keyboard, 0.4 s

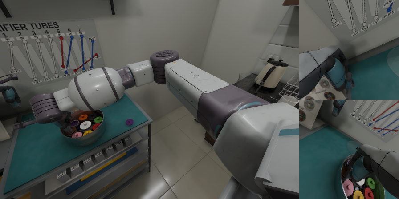R -414 485 379, -2 100 0, -48 -1 88, 0, tips 21 44 153, 24 72 155, 9 56 79. L -722 420 486, 0 100 0, 69 0 -72, 15, tips 24 -33 133, 26 -83 135, 8 -54 93. Base. Camera 1418, 0 62 78, 100 0 0

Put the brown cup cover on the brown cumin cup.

R> f5 thumb 0 -9 3 index -1 9 3 L> x1
